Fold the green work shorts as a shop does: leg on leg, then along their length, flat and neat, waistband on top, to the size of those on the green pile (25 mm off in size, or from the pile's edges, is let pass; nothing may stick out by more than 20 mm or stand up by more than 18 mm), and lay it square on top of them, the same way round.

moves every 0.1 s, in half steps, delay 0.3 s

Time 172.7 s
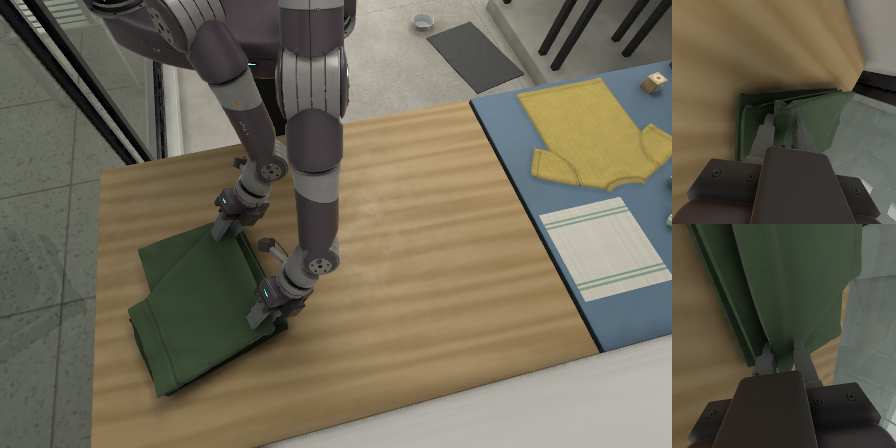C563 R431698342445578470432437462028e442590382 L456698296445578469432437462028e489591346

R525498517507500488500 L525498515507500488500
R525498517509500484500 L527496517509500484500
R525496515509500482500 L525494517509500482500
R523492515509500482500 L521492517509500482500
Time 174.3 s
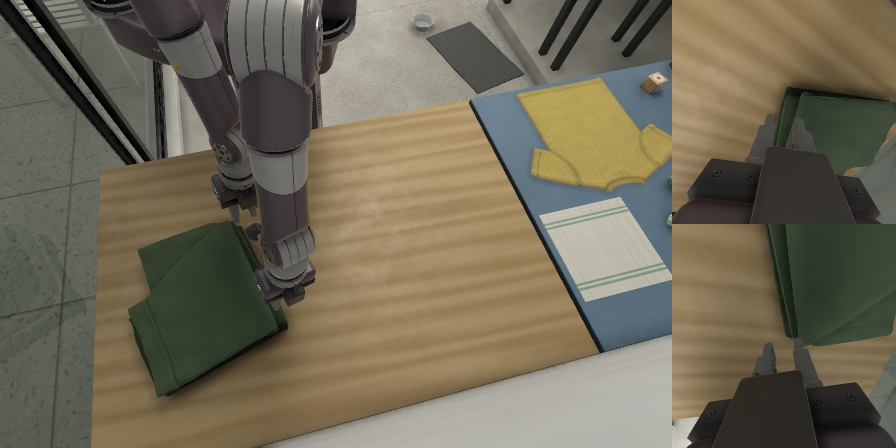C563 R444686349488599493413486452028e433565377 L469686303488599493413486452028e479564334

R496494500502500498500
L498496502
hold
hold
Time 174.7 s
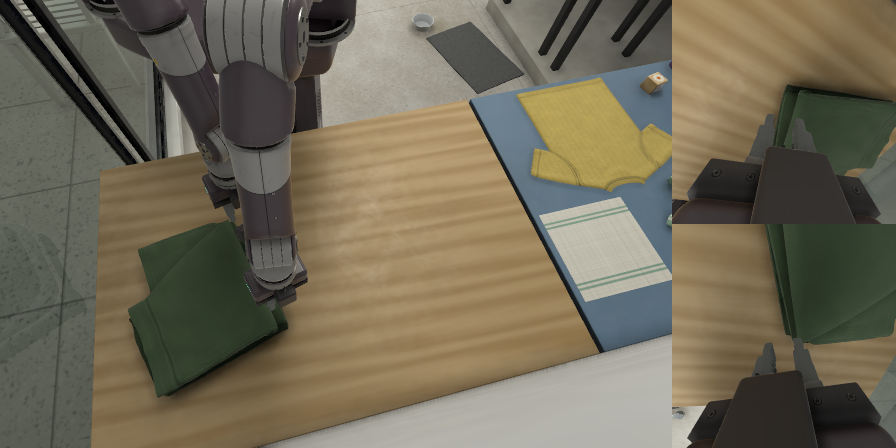C563 R443683348492600496413491452028e431562376 L468684303493600495413491452028e476562334

R494500502500500498497 L496500500502500498497
R488502499502500496492 L490502497502498496492
R482504495502500494500 L484504495504498496500
R478506495504500494495 L480506493504500496494
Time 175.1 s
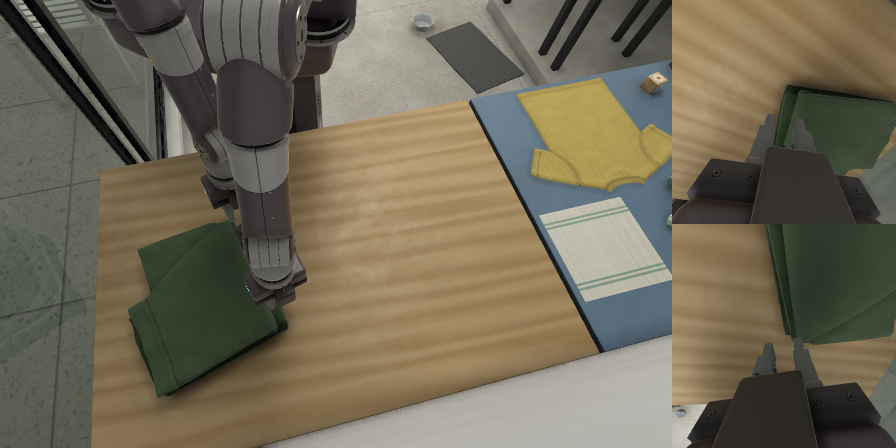C563 R442684348492600496413491452026e431562375 L468684302493600496413491452028e476563334

R478508493504500494500 L480508493504500494500
R480510493504500494495 L482508493504498494496
R480512495502498494500 L484510495504500494500
R482512495 L486512495
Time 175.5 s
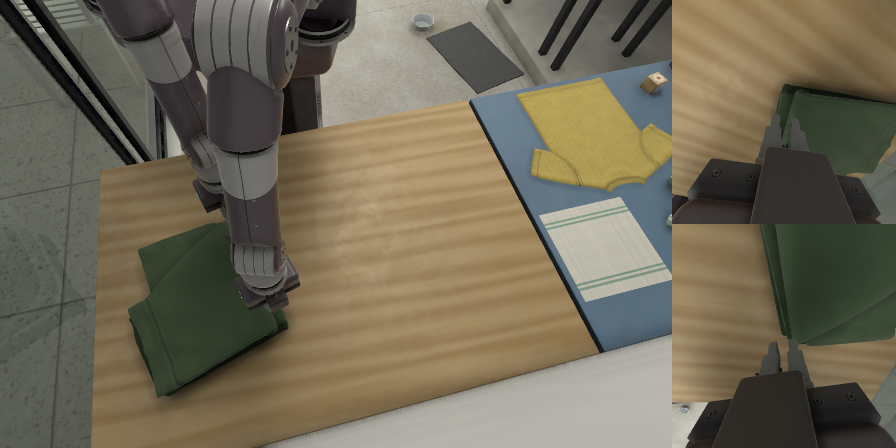C563 R438685347497600499412497452015e427563372 L464686300497600499413497451014e472566333

R484516495500500498500 L486514495
R486518495 L488518497500498500497
R490516495 L490514497
R494512498500500500503 L494510498
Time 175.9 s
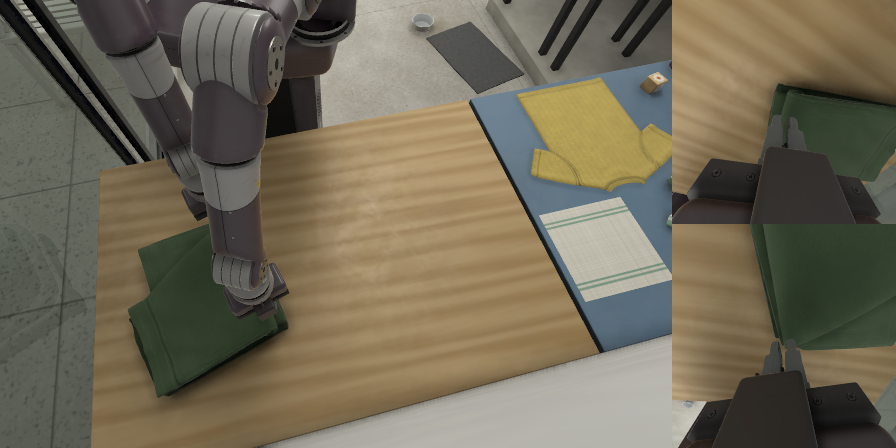C563 R434688345500600500413500451009e424566369 L461688299500600501413500451010e469571333

R498504500500500500503 L496504500
R500498502500500500495
hold
hold
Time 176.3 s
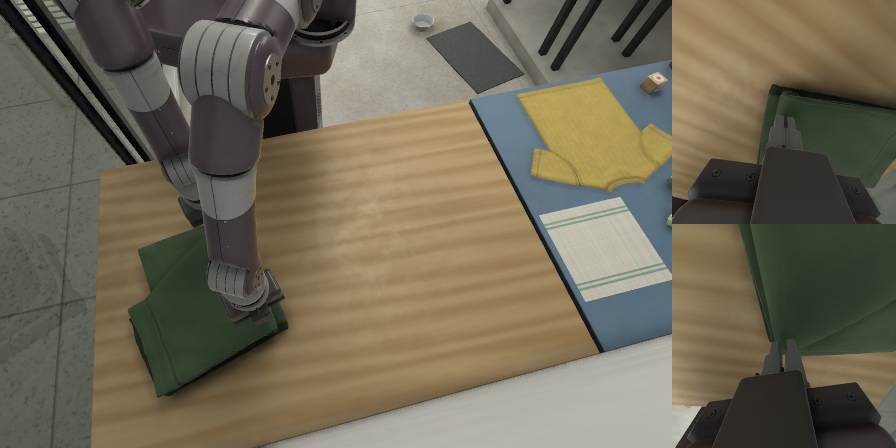C563 R433692344500600500413501451012e423569368 L459692298500600501413501450003e468574332

hold
hold
R500504502 L500504502
R502512502 L500510502498502500500
R502516502498500502500 L502514502
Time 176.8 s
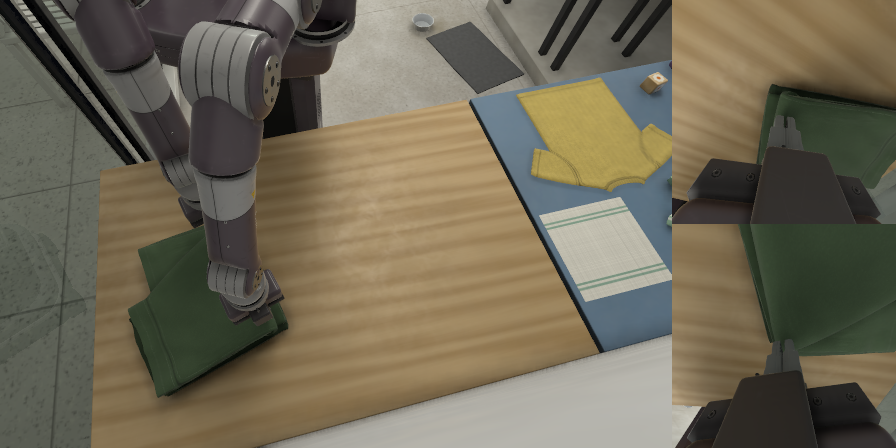C563 R433691344500600500413501451005e423568368 L459692298500600501413500450003e468574332

R504518504 L502518504
R504522504 L502520504
R502522502 L502520504
R500518504 L500516502
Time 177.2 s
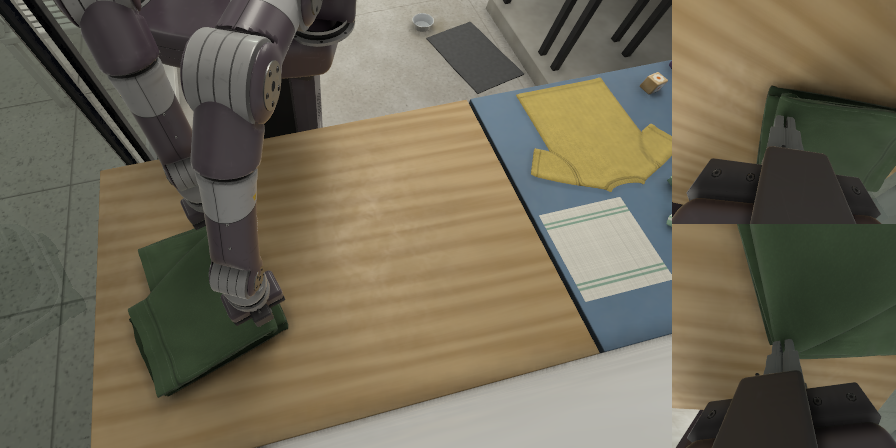C563 R433695344500600500413500451005e424572367 L459694298500600500413500451003e468577332

R500512502 L500512502
R500506502 L500506502
R500500502500500500497
hold
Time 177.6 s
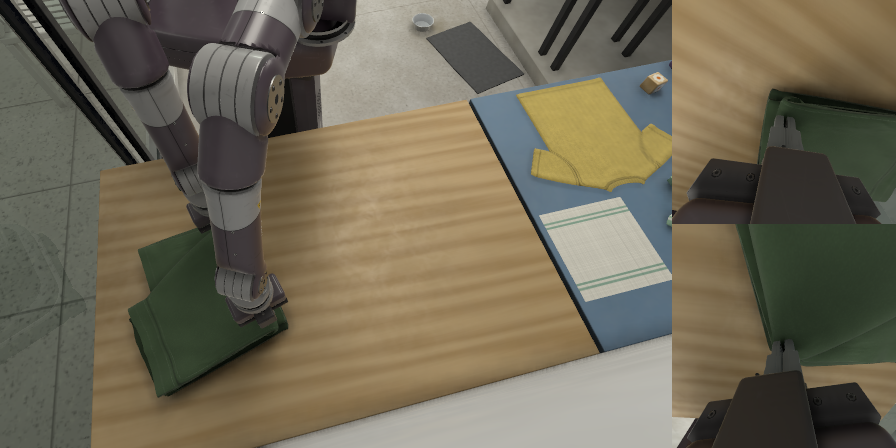C563 R434700345499600500413499451005e425576367 L460699298500600500413500451003e468580332

hold
R500500502500500500507
hold
hold
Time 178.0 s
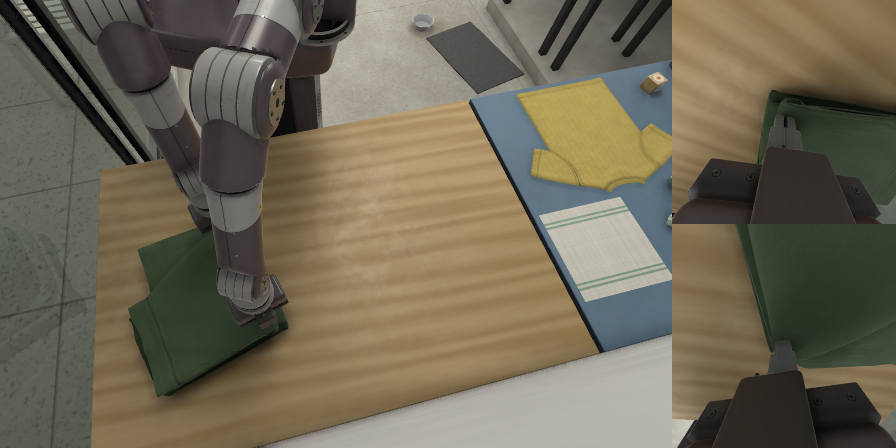C563 R434700345499600500413499451000e425576367 L460700298500600500413500451003e469581332

R498498502
hold
hold
R498502502 L500500502
L500502502
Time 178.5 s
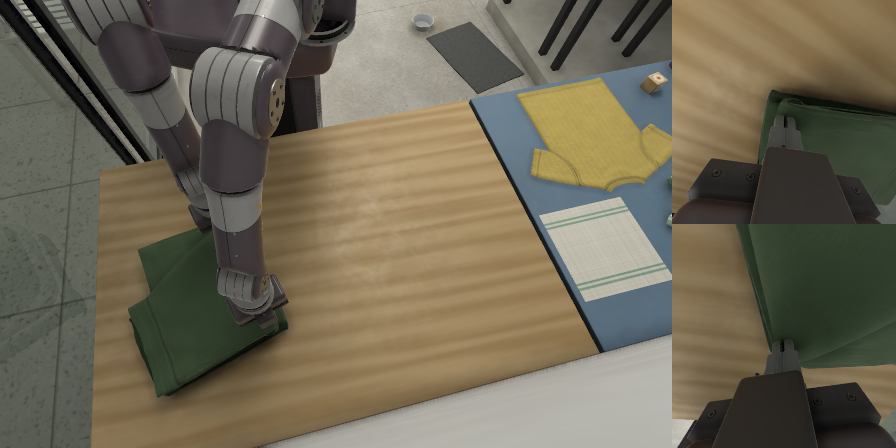C563 R434700345499600500413499451004e425576367 L460700298500600500413500451003e469581332

R500502502
R500504502 L498502502
L498504502
R498502502
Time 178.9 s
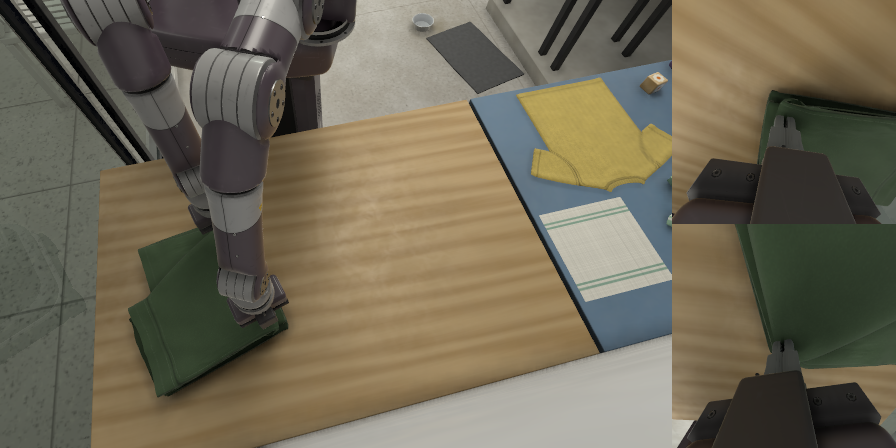C563 R434700345499600500413499451004e425576366 L460700298500600500413500451003e469581331

hold
R498504502 L500502502
L500504502
hold
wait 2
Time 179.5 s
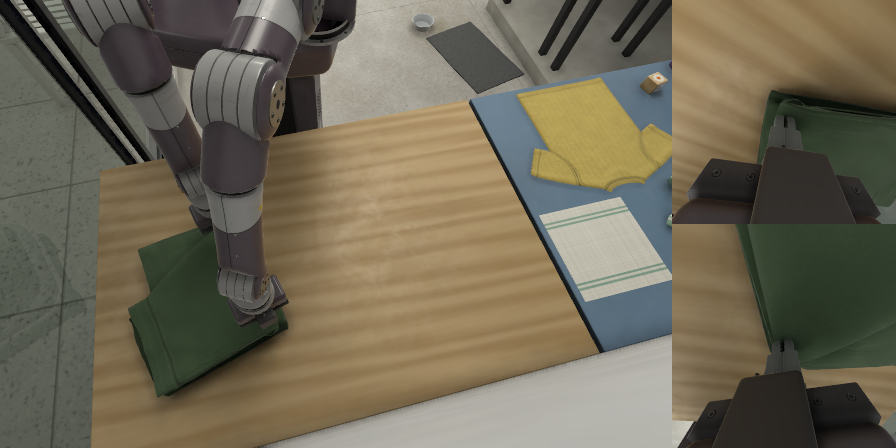C563 R434700345499600500413499451004e425577366 L460700298500600500413500451003e469582331

R498502502 L500500502
R498500502
hold
R500502504 L502500502
R502500506 L502500504
R504500506 L502500504
L502500504
